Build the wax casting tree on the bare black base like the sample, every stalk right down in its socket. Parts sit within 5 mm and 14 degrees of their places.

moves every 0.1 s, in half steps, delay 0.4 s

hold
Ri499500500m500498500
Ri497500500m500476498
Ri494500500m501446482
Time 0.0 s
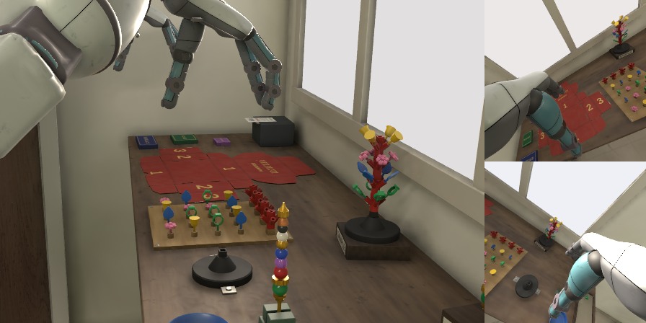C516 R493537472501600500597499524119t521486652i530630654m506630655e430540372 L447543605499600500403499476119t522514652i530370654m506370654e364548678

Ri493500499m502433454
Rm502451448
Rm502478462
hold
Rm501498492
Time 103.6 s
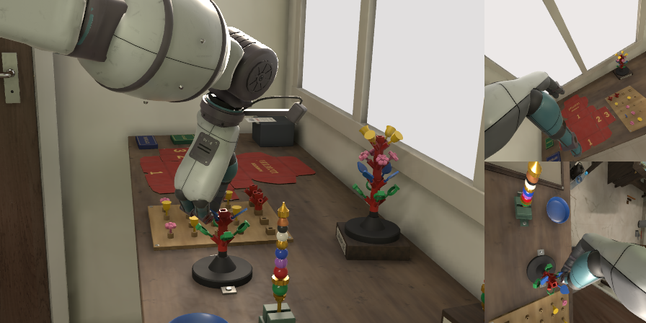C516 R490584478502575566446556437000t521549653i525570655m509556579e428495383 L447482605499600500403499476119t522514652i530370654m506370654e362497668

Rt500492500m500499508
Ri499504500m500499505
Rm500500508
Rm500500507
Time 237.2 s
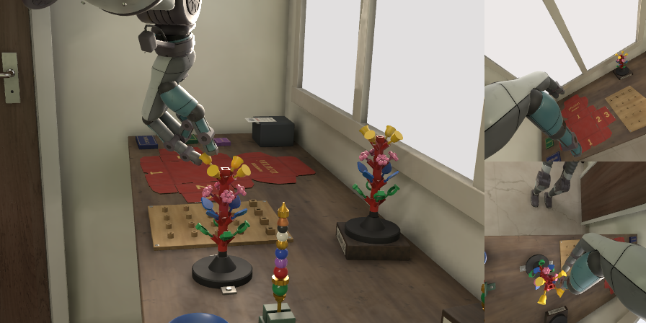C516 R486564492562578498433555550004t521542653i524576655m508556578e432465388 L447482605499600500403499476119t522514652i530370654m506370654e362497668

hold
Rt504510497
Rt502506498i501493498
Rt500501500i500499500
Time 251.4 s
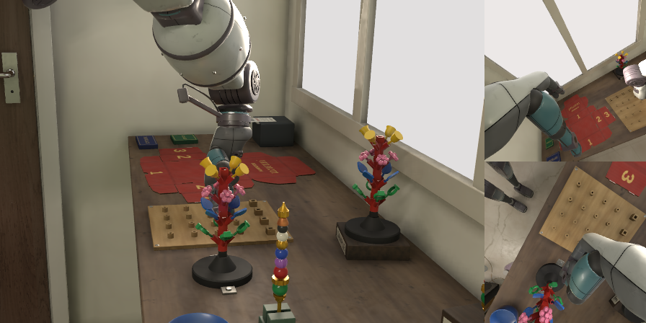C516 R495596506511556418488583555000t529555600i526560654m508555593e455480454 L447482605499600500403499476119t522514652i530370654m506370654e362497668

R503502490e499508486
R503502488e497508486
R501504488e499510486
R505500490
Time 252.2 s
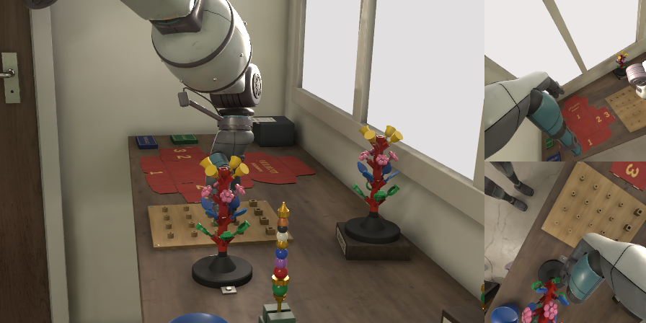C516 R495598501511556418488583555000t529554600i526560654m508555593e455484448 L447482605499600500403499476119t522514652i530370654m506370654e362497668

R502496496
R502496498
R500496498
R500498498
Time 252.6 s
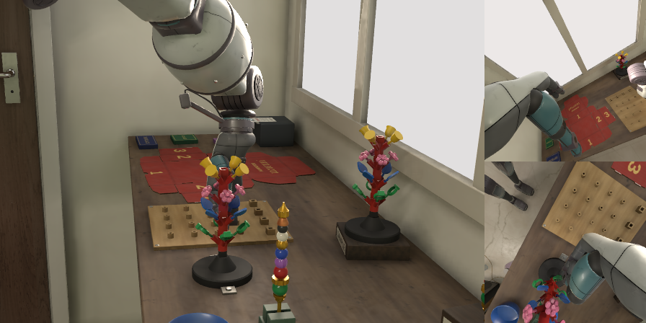C516 R496598500511556418488583555000t529554600i526560654m508555593e455484447 L447482605499600500403499476119t522514652i530370654m506370654e362497668

hold
R502500500
R500498500
hold
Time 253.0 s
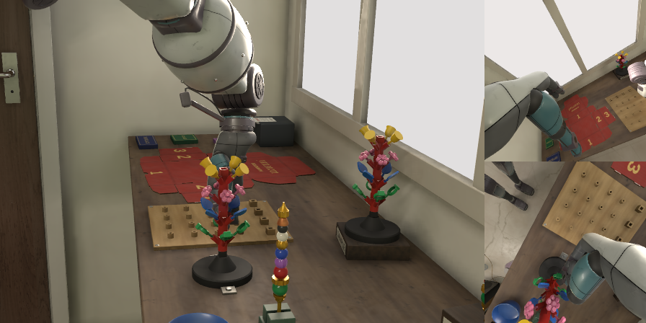C516 R496597499511556418488583555000t529554600i526560654m508555593e455483447 L447482605499600500403499476119t522514652i530370654m506370654e362497668

R500500500
hold
hold
hold
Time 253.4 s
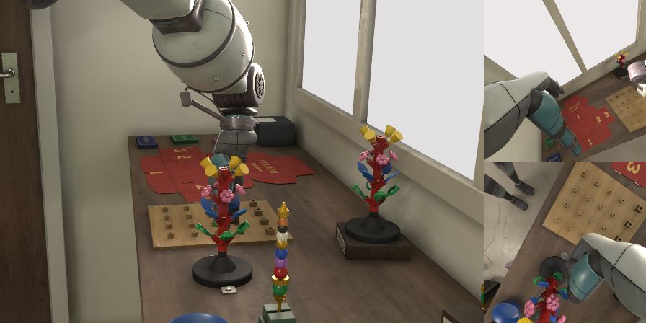C516 R497597499511556418488583555000t529554600i526560654m508555593e455483447 L447482605499600500403499476119t522514652i530370654m506370654e362497668

hold
hold
R498502502
R496504506
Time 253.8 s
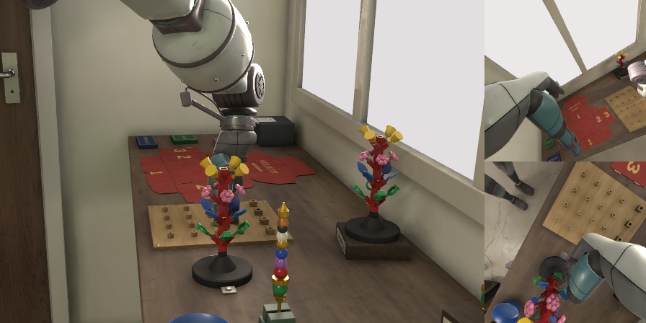C516 R497597499511556418488583555000t529554600i526560654m508555593e455483447 L447482605499600500403499476119t522514652i530370654m506370654e362497668

R495504510
R495500514
R495496520
R492488531
R491480541
R488462549
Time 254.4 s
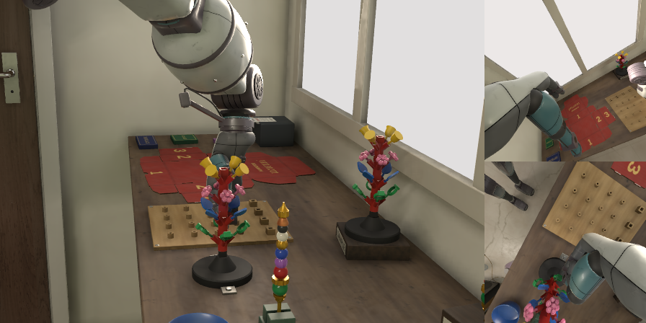C516 R496597501511556418488583555000t529554600i526560654m508555593e455484448 L447482605499600500403499476119t522514652i530370654m506370654e362497668

R488446551
R491432545
R491428537
R494430528e497458510
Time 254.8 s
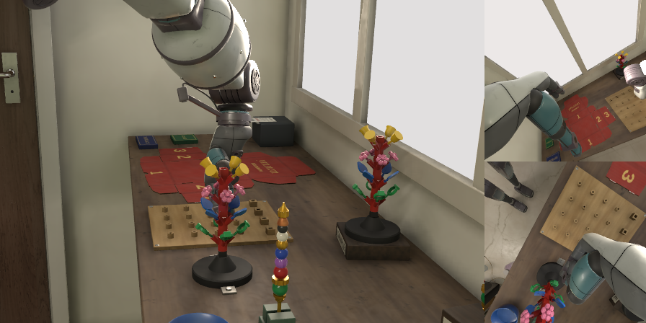C516 R494594508511556418488583555000t529554600i526560654m508555593e455482453 L447482605499600500403499476119t522514652i530370654m506370654e362497668

R497438520e497460508
R497450514
R495462512
R497472510
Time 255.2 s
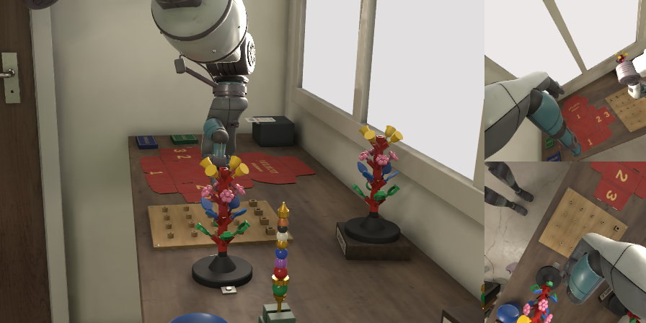C516 R492580517511556418488583555000t529554600i526560654m508555593e455474456 L447482605499600500403499476119t522514652i530370654m506370654e362497668

R500480506
R500490502
hold
hold
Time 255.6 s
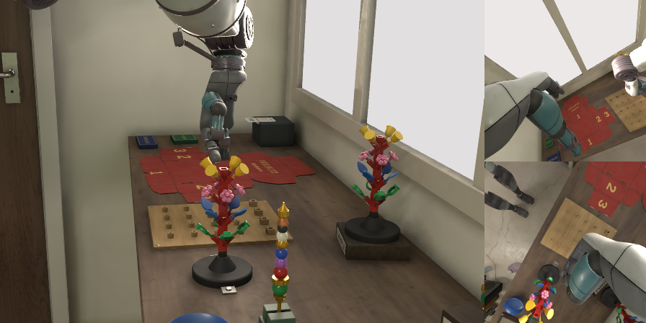C516 R491570520511556418488583555000t529554600i526560654m508555593e455469457 L447482605499600500403499476119t522514652i530370654m506370654e362497668

R500500500i500501500
Rt500501505i499510503m500500505
Rt497490535i498530505m499504524
Rt494462553i498553503m498530550
Rt493440545i502556499m498558553
Rt495441519i505539496m499569535
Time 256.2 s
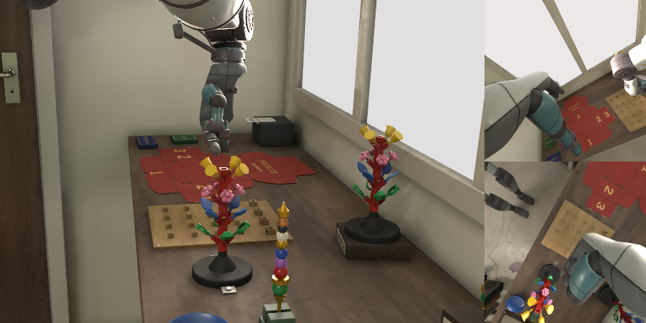C516 R491568520511556418488583555000t529554600i526560654m508555593e455469457 L447482605499600500403499476119t522514652i530370654m506370654e362497668

Rt498466501i504519496
Rt499486497i504512497m500524501
Rt500494498i502510497
Rt500497499
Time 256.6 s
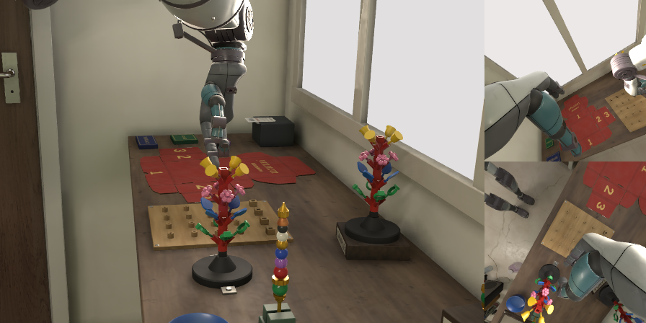C516 R491568520511556418488583555073t523511655i525614657m506594650e455469457 L447482605499600500403499476119t522514652i530370654m506370654e362497668

hold
hold
hold
hold
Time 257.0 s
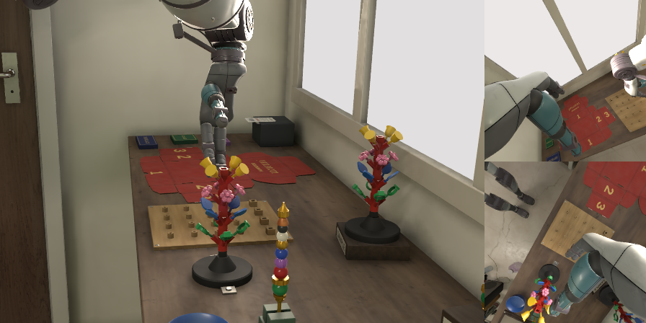C516 R491568520511556418488583555119t522487652i530626655m506630655e455469457 L447482605499600500403499476119t522514652i530370654m506370654e362497668

hold
hold
hold
hold
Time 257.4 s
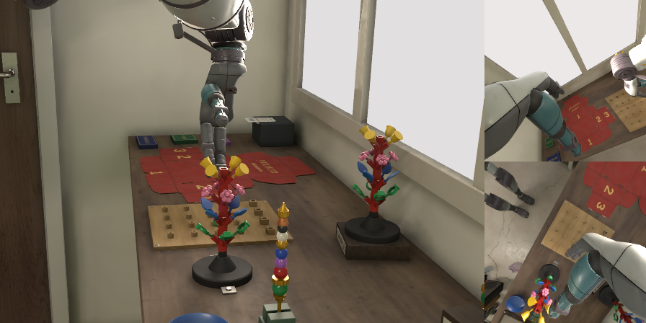C516 R491568520511556418488583555119t522486652i530626655m506630655e455469457 L447482605499600500403499476119t522514652i530370654m506370654e362497668

hold
hold
hold
hold
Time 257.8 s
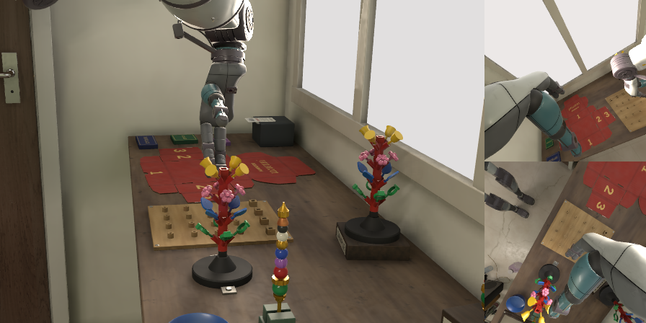C516 R491568520511556418488583555119t522486652i530626655m506630655e455469457 L447482605499600500403499476119t522514652i530370654m506370654e362497668

done
